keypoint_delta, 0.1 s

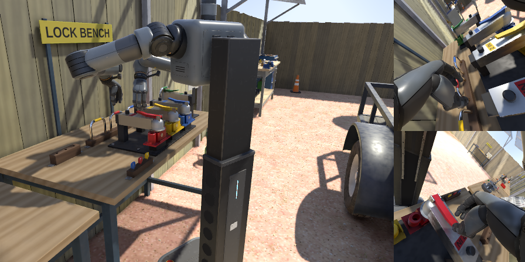R -261 359 1403, 0 100 0, 5 0 -100, 19, tips 17 30 123, 25 64 125, 6 67 127, -14 64 121. L -422 364 1500, 0 100 0, -15 0 -99, 40, tips 17 -19 123, 26 -75 125, 6 -75 125, -15 -76 121. Base. Camera 1437, 1 33 95, 100 -3 0

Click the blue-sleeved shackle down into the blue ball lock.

R496469532508501521494501480t500488500i501510500m500508498r499511500 L501499500499501495500501504t500500500i500500500m500500500r500500500 B500500500
